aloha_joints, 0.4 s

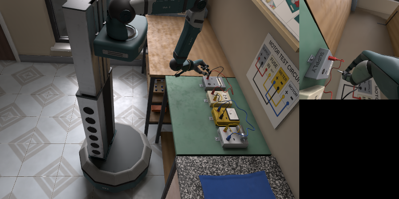R joints -29 80 112 -88 -61, 529 236 924, 87 -12 -47, 25 94 23, 0, tips 16 35 124, 16 57 125, 7 45 63. Torso joints 860. Base. Camera 303 -863 1762, -7 68 -73, 98 19 8
[-0.509, 1.398, 1.948, -1.534, -1.073, 0.00, 0.016, 0.035, 0.124, 0.016, 0.057, 0.125, 0.007, 0.045, 0.063, 0.860, 0.000, 0.000, 0.000]

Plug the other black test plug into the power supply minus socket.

[-0.502, 1.569, 1.740, -1.573, -1.276, 0.00, 0.019, 0.064, 0.110, 0.022, 0.029, 0.110, 0.007, 0.044, 0.063, 0.860, 0.000, 0.000, 0.000]
